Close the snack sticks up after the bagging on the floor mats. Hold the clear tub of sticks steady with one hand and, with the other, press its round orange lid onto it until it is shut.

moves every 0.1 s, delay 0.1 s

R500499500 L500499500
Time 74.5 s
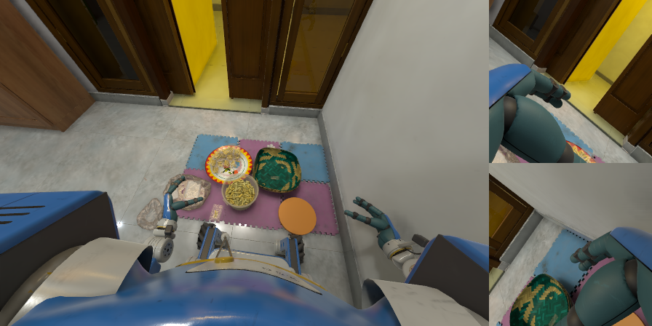C555 R591635297435523573574543552096t515488623i521606624m504606625e564609176 L444646319568519571570510430096t515512623i521394624m504394625e418608194

R499500501500499499500 L502500501499501501500
R499501504500499496500 L505500502498502503500
R497503508499497492500 L511501505496505506500
R495505512499496487500 L518503507494508510500
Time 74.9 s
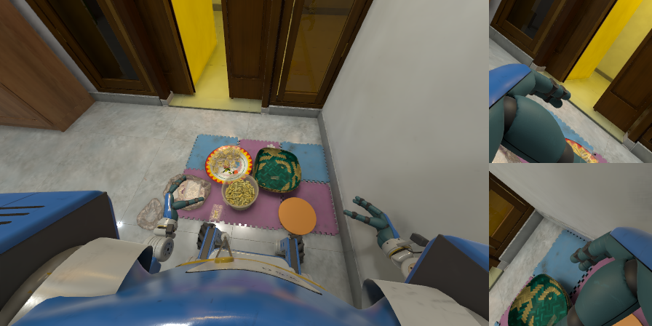C555 R590636298435525572574541553096t515488623i521606624m504606625e564609176 L445646319569522569569511428096t515512623i521394624m504394625e418608194

R493508516498494484500 L524505510493510513500
R493509518498493482500 L527505511492511514500
R493509519498492481500 L528505511491511514500
R492509519498492481500 L528505511491511514500
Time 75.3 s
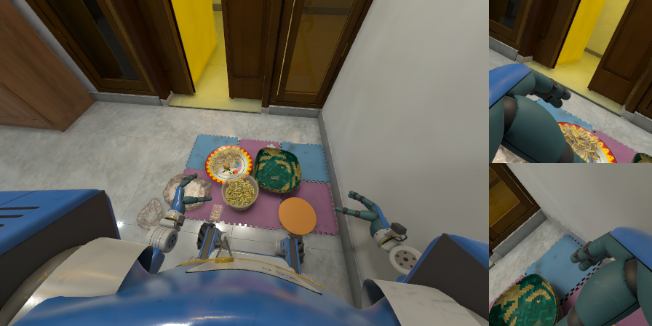C555 R588640304436541566577525559096t515488623i521606624m504606625e567612180 L455649323572540557556514419096t515512623i521394624m504394625e416611198

R492510520498492481500 L529506512492510513500
R491511519498492482500 L530506512492510513500
R492510519499492481500 L530506512492510512500
R491510520499492481500 L530506511493510511500
